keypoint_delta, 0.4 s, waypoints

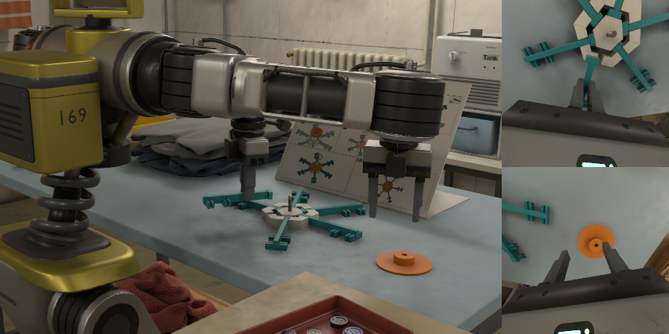R 248 381 1094, 1 100 4, 96 1 -28, 62. L -7 407 1284, -1 100 0, 33 0 -94, 9. Base. Camera 1269, 0 26 96, 100 0 0

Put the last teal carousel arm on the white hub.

R507517486500500500493500481 L514520486501499507507499491 B500500500
